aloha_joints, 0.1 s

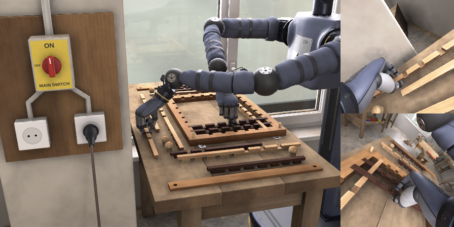R joints 94 14 -111 94 110 -31 -22, 445 115 25, -4 7 -100, -1 100 7, 3, tips 15 34 124, 16 57 126, 6 45 63, -10 43 56, -22 42 51. L joints 75 9 -73 43 48 -58 38, 767 94 17, 0 0 -100, -100 0 0, 2, tips 15 -35 124, 16 -60 125, 7 -44 74, -10 -40 65, -21 -39 59. Torso joints 601. Base. Camera 932 1355 587, -18 -91 -37, -98 20 -2
[1.315, 0.152, -1.272, 0.743, 0.830, -1.020, 0.669, 0.02, 0.015, -0.035, 0.124, 0.016, -0.060, 0.125, 0.007, -0.044, 0.074, -0.010, -0.040, 0.065, -0.021, -0.039, 0.059, 1.641, 0.238, -1.935, 1.646, 1.915, -0.538, -0.382, 0.03, 0.015, 0.034, 0.124, 0.016, 0.057, 0.126, 0.006, 0.045, 0.063, -0.010, 0.043, 0.056, -0.022, 0.042, 0.051, 0.601, 0.000, 0.000, 0.000]

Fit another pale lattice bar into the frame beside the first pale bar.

[1.315, 0.153, -1.272, 0.744, 0.830, -1.020, 0.669, 0.00, 0.016, -0.049, 0.119, 0.018, -0.047, 0.121, 0.007, -0.044, 0.071, -0.010, -0.040, 0.063, -0.020, -0.039, 0.057, 1.671, 0.233, -1.977, 1.682, 1.846, -0.480, -0.320, 0.00, 0.015, 0.047, 0.120, 0.019, 0.043, 0.121, 0.006, 0.045, 0.063, -0.010, 0.043, 0.055, -0.021, 0.041, 0.051, 0.601, 0.000, 0.000, 0.000]
